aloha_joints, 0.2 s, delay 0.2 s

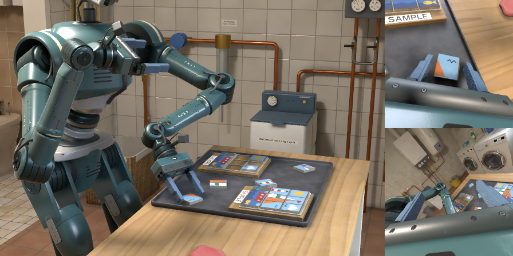R joints 31 33 11 131 -78 77 11, 376 -144 1218, 32 94 -10, 85 -33 -40, 110. L joints 70 9 -113 106 13 -80 -76, 430 -55 826, 73 -17 -66, -24 -97 0, 66. Torso joints 402. Base. Camera 1295 -1336 1426, -54 80 -26, 83 56 0
[1.219, 0.156, -1.970, 1.852, 0.225, -1.396, -1.319, 0.60, 0.543, 0.569, 0.194, 2.285, -1.364, 1.347, 0.188, 1.00, 0.402, 0.000, 0.000, 0.000]

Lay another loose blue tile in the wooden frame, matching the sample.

[1.218, 0.155, -1.970, 1.852, 0.224, -1.396, -1.319, 0.44, 0.543, 0.569, 0.194, 2.285, -1.364, 1.347, 0.188, 1.00, 0.402, 0.000, 0.000, 0.000]
